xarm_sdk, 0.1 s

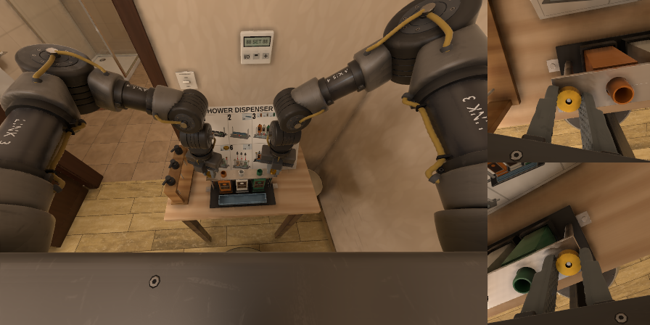R 454 -115 940, 0 1 -100, -17 -98 -1, 24. L 441 129 941, 0 0 -100, -33 -94 0, 24. Base. Head 0 56. Camera 121 0 1493, 56 0 -83, 0 -100 0
right.set_servo_cartesian([453.9, -114.6, 939.7, -179.7, 0.0, -9.9])
right.set_gripper_position(184)
left.set_servo_cartesian([440.8, 129.1, 941.3, 180.0, 0.1, -19.6])
left.set_gripper_position(183)
base.move(0.0, 0.0, 0.0)
head.move(-0.1, 56.2)

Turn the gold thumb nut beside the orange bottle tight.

right.set_servo_cartesian([454.1, -114.7, 939.6, -179.7, 0.0, -16.4])
right.set_gripper_position(0)
left.set_servo_cartesian([440.9, 129.1, 941.2, 180.0, 0.1, -26.1])
left.set_gripper_position(3)
base.move(0.1, 0.0, 0.0)
